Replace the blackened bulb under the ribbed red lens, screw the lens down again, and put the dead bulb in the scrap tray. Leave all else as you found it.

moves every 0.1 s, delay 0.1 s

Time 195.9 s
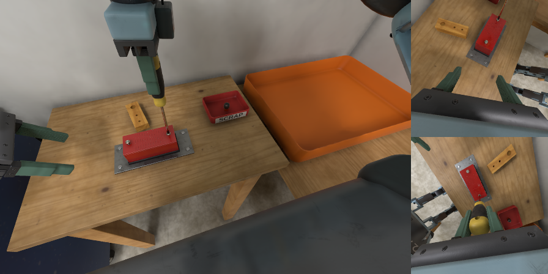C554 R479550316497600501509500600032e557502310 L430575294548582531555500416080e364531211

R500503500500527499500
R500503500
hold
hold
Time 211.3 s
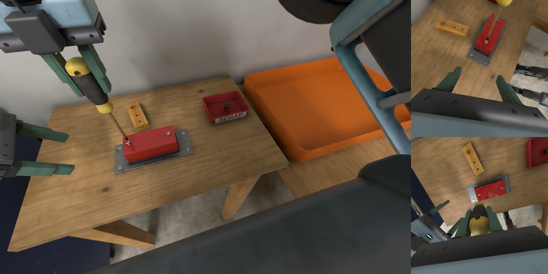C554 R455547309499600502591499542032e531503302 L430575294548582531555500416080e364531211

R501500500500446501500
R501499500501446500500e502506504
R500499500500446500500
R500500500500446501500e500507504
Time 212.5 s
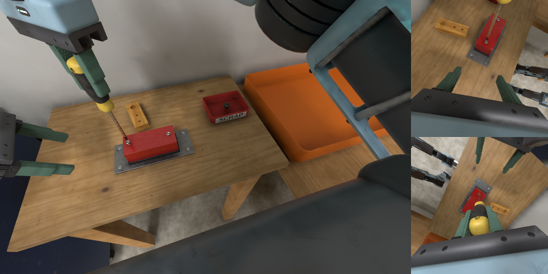C554 R455547309499600498403499526032e530513306 L430575294548582531555500416080e364531211

R500500501500446501500
R500500500501446501500
R499501500501450501500e497501499
R499501499500468500500e499494497
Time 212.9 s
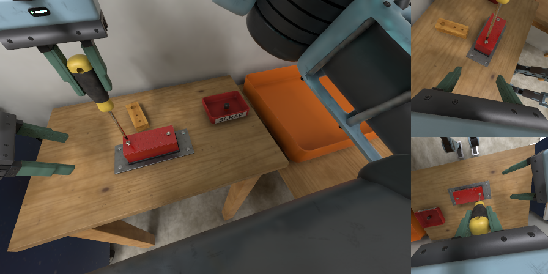C554 R455547310501600498414499449032e528514306 L430575294548582531555500416080e364531211

R500502499500490500500
R500505500500506500500e504493499
R500507501500518500500e504494500
R501504500500532500500e504496501
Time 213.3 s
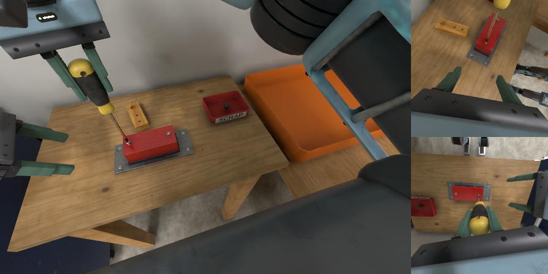C554 R455549310501600497412499452032e529512306 L430575294548582531555500416080e364531211

R501502500500545499500e504495500
R500501501500551499500
R500501501500552499500
R500501500500552499500e504492498
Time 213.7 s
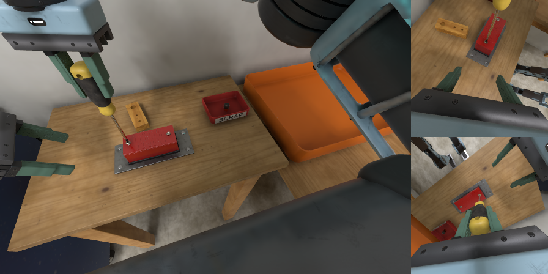C554 R455549310499600497402499522032e531510306 L430575294548582531555500416080e364531211

R500501500500553499500
R500501500500552499500e504490497
R500502500500552499500
R500502500500552499500
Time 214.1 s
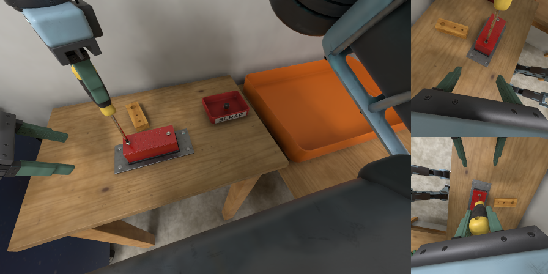C554 R455549310497600499447499585032e533506305 L430575294548582531555500416080e364531211

R500502500500552499500
R500502500500552499500
R500502500500552499500e499490494
R500502500500552499500
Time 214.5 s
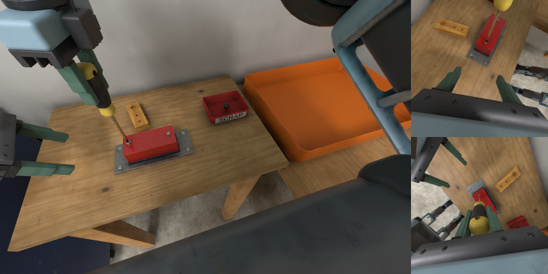C554 R455549309497600501523500597032e533502303 L430575294548582531555500416080e364531211

R500502500500552499500
R500502500500551498500e497490492
R499503500500551498500
R499503500500552498500e495489489
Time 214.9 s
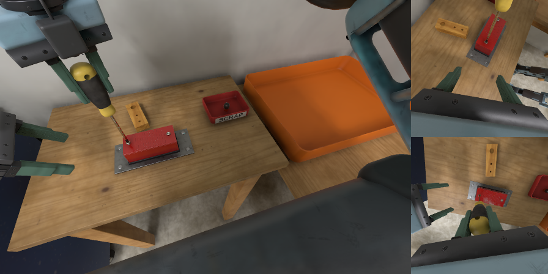C554 R455549310499600503585500553032e532498300 L430575294548582531555500416080e364531211

R500503500500553499500
R500503500500552499500
R500503500500552499500e496500498
R500503500500552499500
